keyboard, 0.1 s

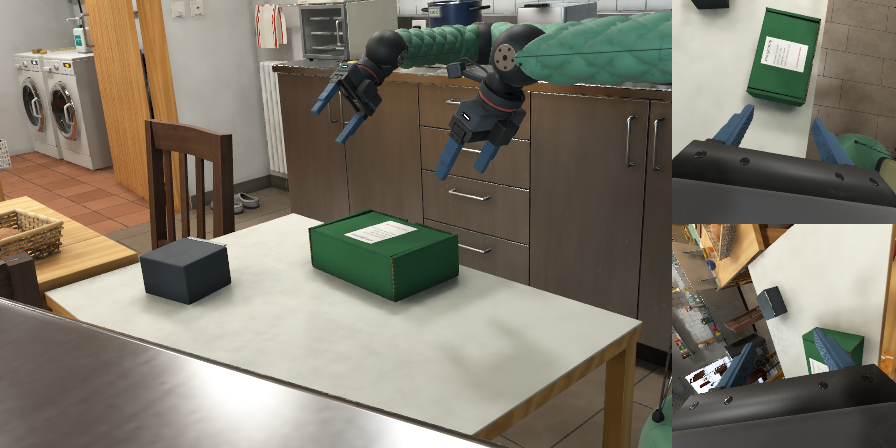R -34 285 1492, -62 62 -49, 49 79 38, 80. L 181 307 1151, -37 86 35, 78 9 62, 81. Camera 529, -2 32 95, 100 8 0

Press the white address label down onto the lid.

L> d6 r5 s8 z2
